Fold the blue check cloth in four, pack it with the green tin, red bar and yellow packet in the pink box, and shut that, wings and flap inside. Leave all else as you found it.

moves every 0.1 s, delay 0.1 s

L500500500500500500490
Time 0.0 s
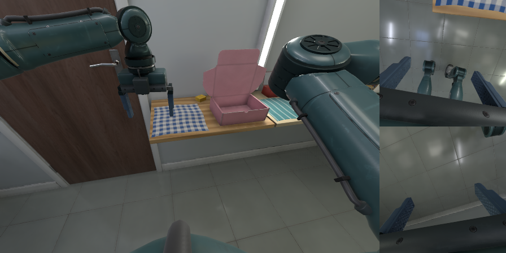C538 R619573301500600501400500494110e545522311 L467563339501600500600499507110e407520297

L491502498501509499500
L477506495503522497481
L467509494504531496500
L463509493505535496488
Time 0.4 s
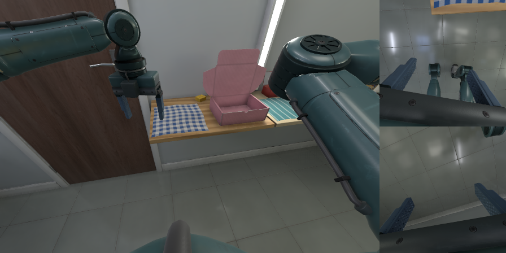C538 R619572301500600501400500494110e545522311 L459565338505600503598496479090e398524293

L463509492505537496500e462516475
L462509492505537496487e464517473
L462510491504538496500e467518472
L462510491504537496487e471518472
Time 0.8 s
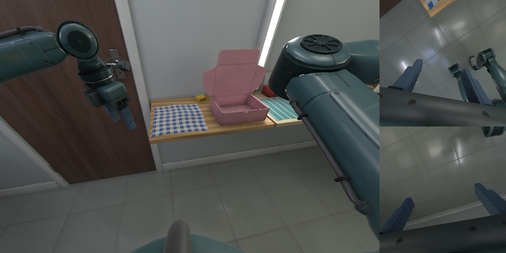C538 R619572301500600501400500494110e545522311 L443569334514599506572494431068e382531282

L463510491505537495500e475517472
L463509491505538495488e478515472
L464509491505537496500
L465509491504535497500
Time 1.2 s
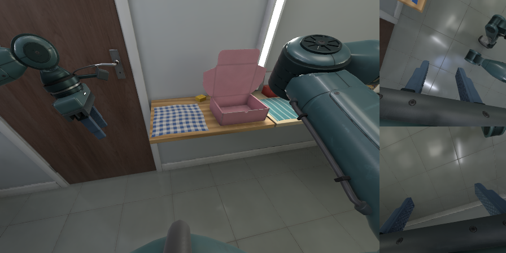C538 R619573301500600501400500494110e545522311 L429573331522597504532497405047e374537273

L475507494503525498500
L488503497
hold
L501499500500500500500
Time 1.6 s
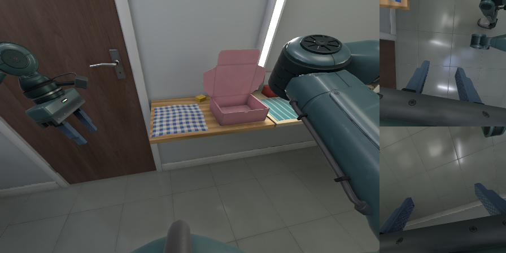C538 R619573301500600501400500494110e545522311 L421575328526597501504500400047e370540266

hold
R501500500 L500500501
R504498500500499498500
R510495501500497495500
R516491502501495491500
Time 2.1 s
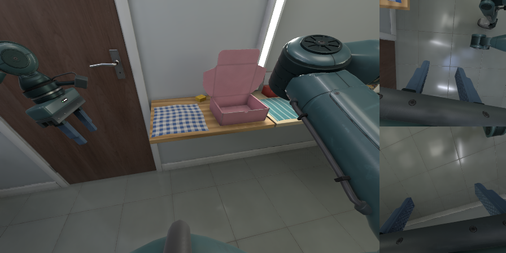C538 R620572301502600501400502493110e545522311 L421575329526597501504500400047e370540266

R523486502501493488500
R529481503500491485500
R536475503499489481500
R540468503498488477500
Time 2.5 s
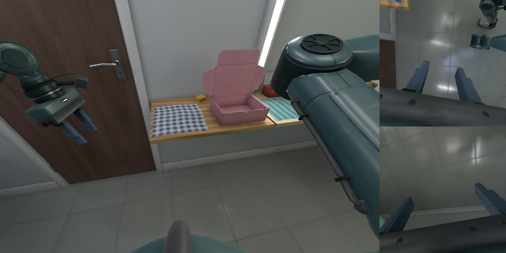C538 R631565302521598503404521481110e546522311 L421575329526597501504500400047e370540266

R543460503497487474500
R546451504495486471500
R546443504493486469500
R544435504490487467500
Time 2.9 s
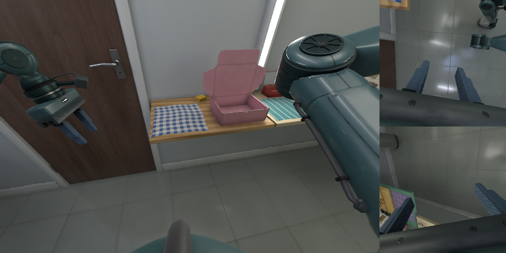C538 R652543304561579505429557459110e548522311 L421575329526597501504500400047e370540266

R541427503487487465500
R536421503484489463500
R528416504482491462500e504502501
R520413505479494462500e504502501
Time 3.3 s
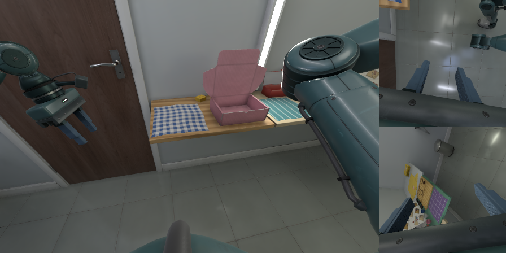C538 R667510305592538505473571435110e550523312 L421575329526597501504500400047e370540266

R512411504478497461500e506503501
R504413505477500461500e508506502
R495415506476504462500e509506502
R487420506476509463500e510506502
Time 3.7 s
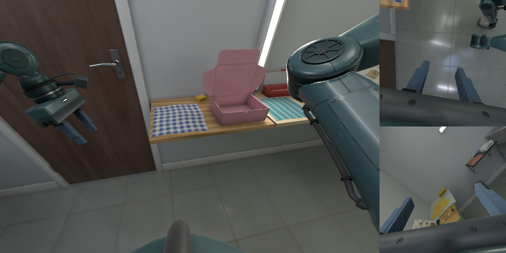C538 R670477306600491501506554416110e553524312 L421575329526597501504500400047e370540266

R480426505477513463500e511507502
R475434504479516465500e511506501
R470443503481520467500e512506501
R467452501484523469500e514506501
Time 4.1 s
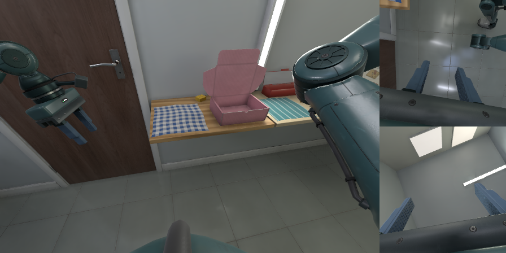C538 R661447308581442494506519402110e557525313 L421575329526597501504500400047e370540266

R465462499487526471500e515508501
R464473497491528473500e517508501
R463482495495530475500e516507500
R464490492499531478500e515505499
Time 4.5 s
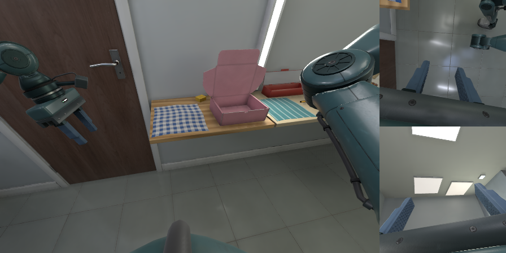C538 R644432307541411478466507406110e564529313 L421575329526597501504500400047e370540266

R464497490503532481500e516505499
R465504488506532483500e516505499
R467512488509531486500e515505499
R470517488512530488500e514504498
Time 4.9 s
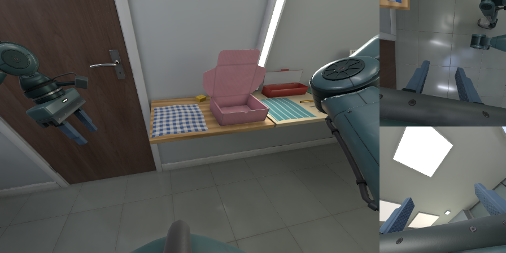C538 R631432303508408463435523428110e569530312 L421575329526597501504500400047e370540266

R472521488515529490500e513503497
R475525488517527493500e512502498
R478528490518525494500e511504497
R480530491519523496500e512503498
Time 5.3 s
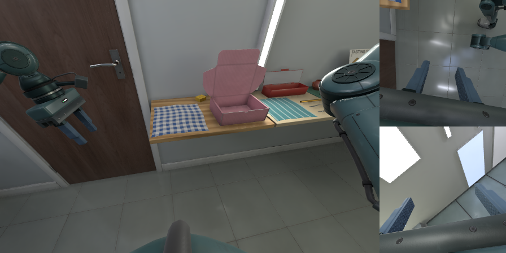C538 R620442298478419446417544467110e574532312 L421575329526597501504500400047e370541266

R484532492520520497500e511504497
R486531493520518498500e511502497
R488531494519517499500e509503497
R490529496518514500500e508502498
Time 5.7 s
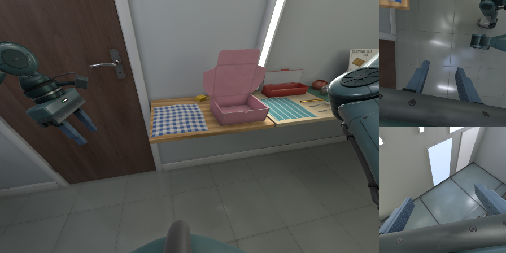C538 R612457294456439434414550511110e579534310 L421575329526597501504500400047e370540266

R492527498517512500500e507503497
R494524499515510500500e506502497
R496522499513508501500e505500499
R496518499512507501500e505500499
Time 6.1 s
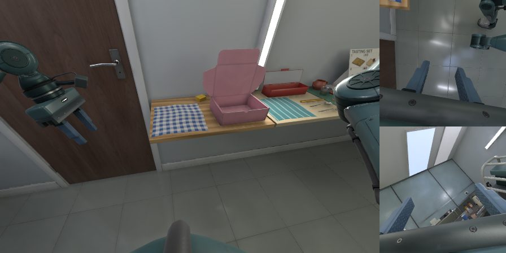C538 R610467294446454430417544535110e582535310 L421575329526597501504500400047e370540266

R497515500510505501500e504500499
R498511500507504500500e503502498
R499507500505502500500
R500503499
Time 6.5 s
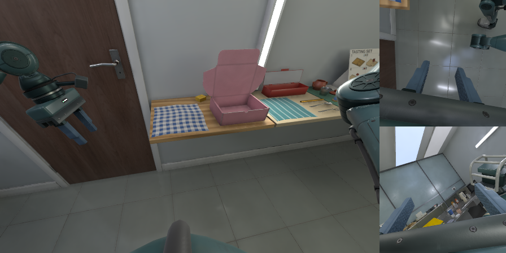C538 R609472294442461428419539544110e583535309 L421575329526597501504500400047e370540266

hold
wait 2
R499500501
R497498501499501499500
R495496501498501497500
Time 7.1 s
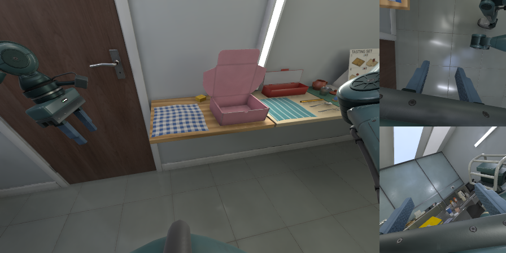C538 R609473294442462428419539544110e583535309 L421575329526597501504500400047e370540266

R493494500497501496500
R490493501496502495500
R486491502495502493500
R483489502494503491500
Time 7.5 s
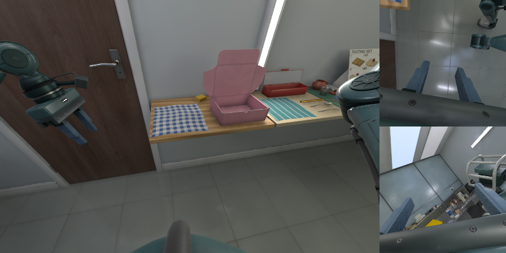C538 R605470294438463431423546544110e583535309 L421575329526597501504500400047e370540266

R480487502493503490500
R478486503492504489500
R475486504491504488500
R471485505490505487500
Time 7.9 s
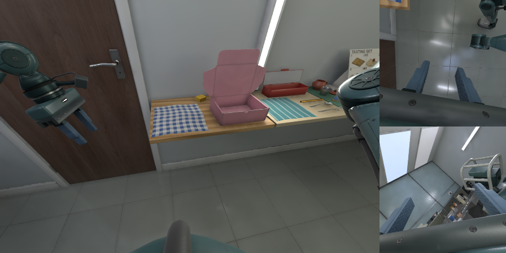C538 R596464295429466438434562542110e583533309 L421575329526597501504500400047e370540266

R468485507489506486500
R465486508488508485500
R463488509487509484500
R460489510487509484500
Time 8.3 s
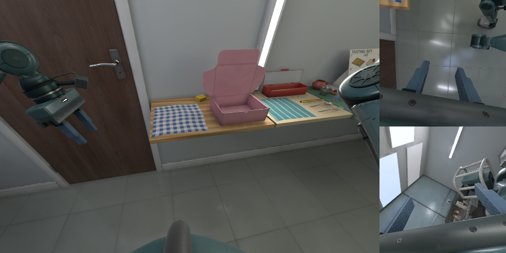C538 R582458298417473451453581535110e582530308 L421575329526597501504500400047e370540266

R458490511486510484500
R455492513485512483500
R455495515485514483500
R453498517485515483500
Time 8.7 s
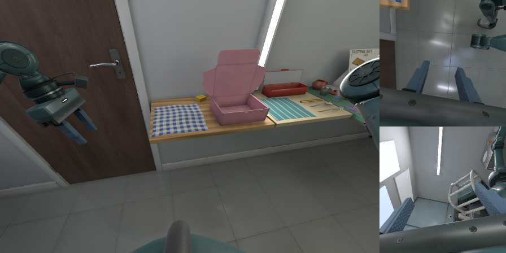C538 R566455303407485467476594524110e581528308 L421575329526597501504500400047e370540266

R452502519485516483500e501494498
R452505522485518483500e501493497
R454508523486520484500e500493497
R454512524486521485500e499493498
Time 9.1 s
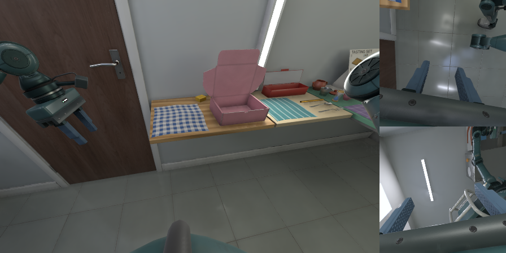C538 R543455312400508495508600501110e581524307 L421575329526597501504500400047e370540266

R456516526487522485500e498493498
R459519528488524486500e498492498
R462522530490525487500e498492498
R466524530492526488500e498492498
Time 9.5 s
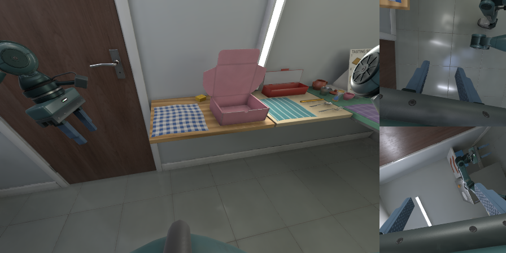C538 R524463324408531524525594476110e580520306 L421575329526597501504500400047e370540266

R469526531494527489500e498492498
R472528531495527490500e497492498
R475529531497526492500e497492498
R474528529498525495500e497493498
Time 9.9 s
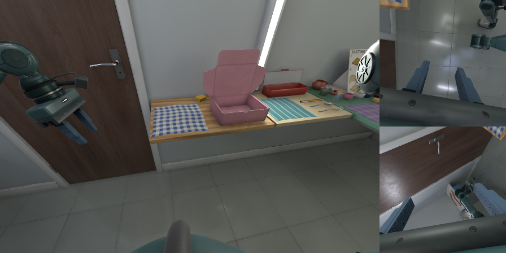C538 R513473335427546550527587459110e579518306 L421575329526597501504500400047e370540266

R468526526499523501500e496492498
R458525520497518508500e494493499
R448523511493511517500e492494500
R441520501489504524500e491495500
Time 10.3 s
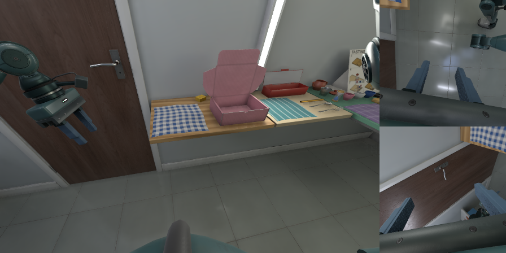C538 R499484347447548570511585449110e577515305 L421575329526597501504500400047e370540266

R439517492484500528500e490496501
R438514485480496530500e489496501
R438512479475494532500e489497502
R442509476472493533500e489498502
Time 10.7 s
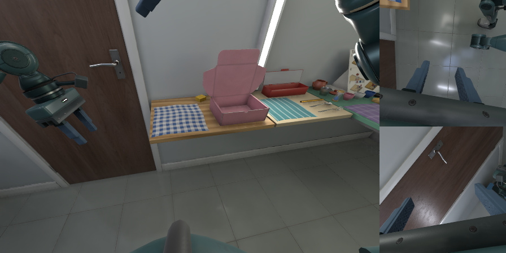C538 R470493344429538559476566429110e571512305 L421575329526597501504500400047e370540266

R446504473471491533500e489498502
R452497473473489531500e490499501
R459489473478488529500e489498501
R466481474486487527500e490499501
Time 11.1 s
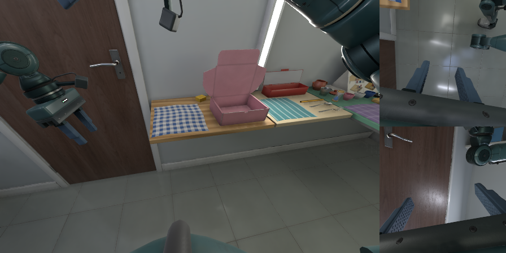C538 R450494335411523540466525409110e568512306 L421575329526597501504500400047e370540266

R473474472497485525500e491499501
R482468469509484522500e493499501
R489464462522483520500e494499501
R496466453534482518500
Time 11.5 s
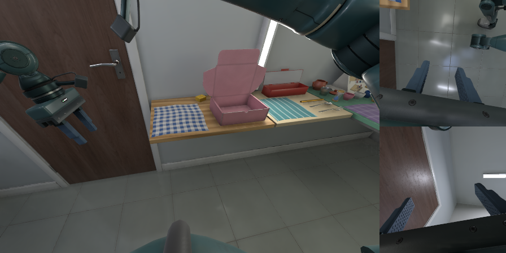C538 R438482321402487515483512402110e563511306 L421575329526597501504500400047e370540266

R502475446542483516500
R507484442545484514500e496502501
R509497442544484512500e495503502
R511509444544484510500e496500500
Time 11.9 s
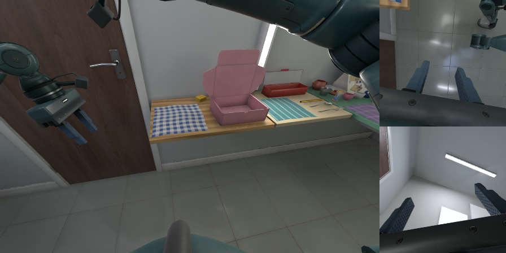C538 R438473302407469482496559419110e562510306 L421575329526597501504500400047e370540266

R513519447544484508500e496499500
R514528451544484507500e496499500
R515536458542484505500e496499500
R516542465542484504500e496498499
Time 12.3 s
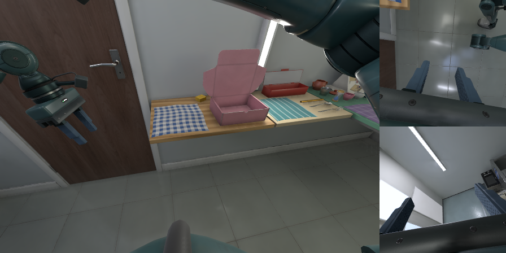C538 R444483276421487440499598479110e560510306 L421575329526597501504500400047e370540266

R516544473540485503500e496497499
R515544481539486502500e495497499
R514544489538487501500e495498499
R513543497537488500500e495498499
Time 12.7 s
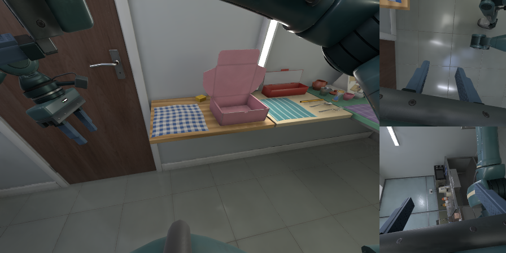C538 R451501266435524428494593537110e559509306 L421575329526597501504500400047e370540266

R512539503535488500500e495497498
R511536509534489500500e495496498
R510532514532490499500e496497499
R509528518531491499500e496497499
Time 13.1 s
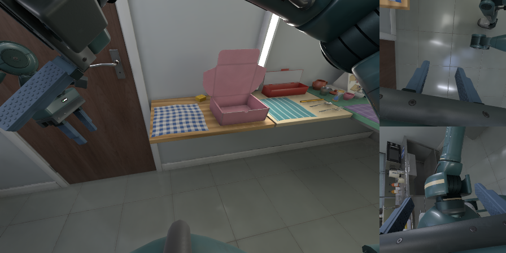C538 R456518268447559440484563576110e557508305 L421575329526597501504500400047e370540266

R508524520529492499500e496497498
R507519523528493498500e496497498
R506514525527493498500e495497498
R506511526525494497500e496497498
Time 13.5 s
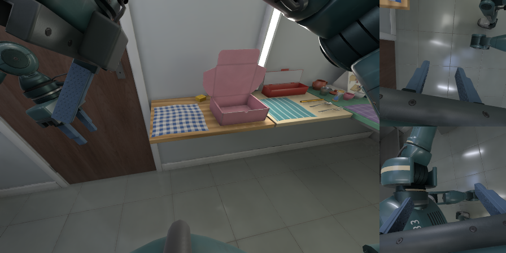C538 R459527276453579461476531592110e556507305 L421575329526597501504500400047e370540266

R506508525523496497500e496498499
R505505524522496497500e497498499
R505502524520497497500e497498499
R505500523519498497500e497498499
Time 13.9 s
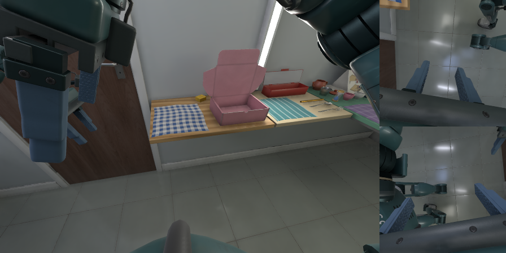C538 R462530288459591491469495595110e554506304 L421575329526597501504500400047e370540266

R505498522517498497500e498498499
R504497519515498497500e498498499
R504496518514499497500e498499499
R504496516513500498500e498499499
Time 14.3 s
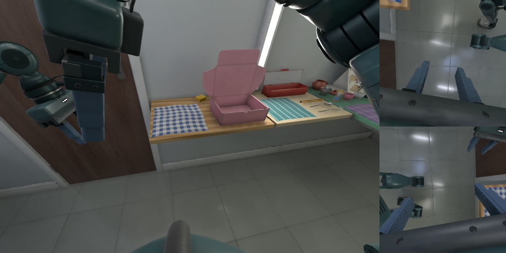C538 R464530297463592512465474590110e553506304 L421575329526597501504500400047e370541266

R503495514511500498500e499499499
R503495512509500498500e498498499
R503496510508500498500e499499499
R502496508506500499500e499499499
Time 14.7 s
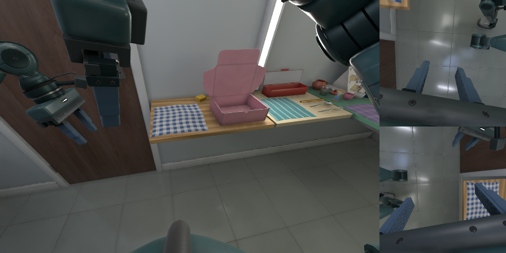C538 R465528302466591525464463586110e552505304 L421575329526597501504500400047e370540266

R502497506505500499500e499500500
R501497504
R500499502502500500500
hold
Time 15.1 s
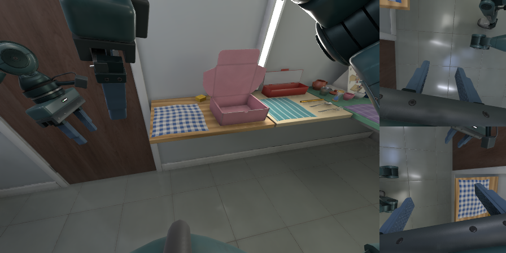C538 R466526305467589532464457583110e552505304 L421575329526597501504500400047e370540266

hold
hold
B502498501
B506494502
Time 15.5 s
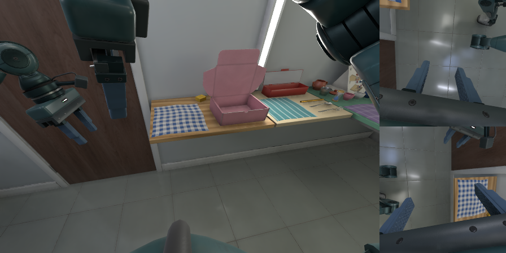C538 R466526305467588533464456582110e552505304 L421575329526597501504500400047e370540266

B511490503
B516486503
B521481505
B525477506
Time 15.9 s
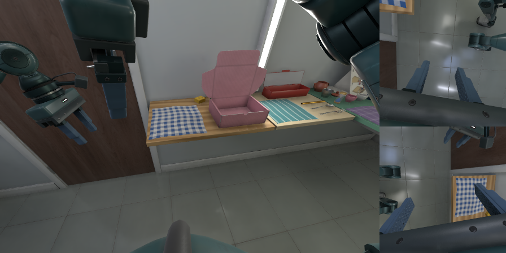C538 R466526305467588533464456582110e552505304 L421575329526597501504500400047e370540266

B529474507
B532472508
R500500500 B535469509
B538466510
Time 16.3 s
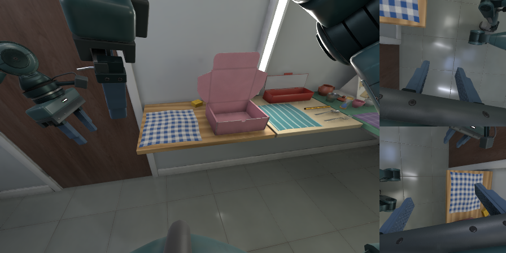C538 R466526305467588533464456582110e551505301 L421575329526597501504500400047e369540265

B540464510
B541463511
B542462511
B542462511
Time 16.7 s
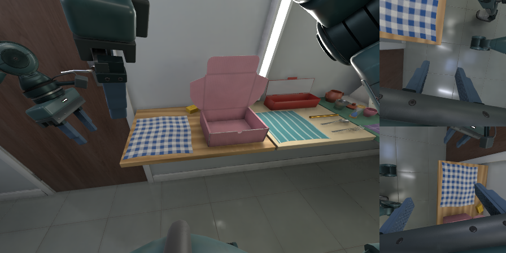C538 R466526305467588533464456582110e551505301 L421575329526597501504500400047e368540264

B543462510
B541463510
B540464510
B538466510
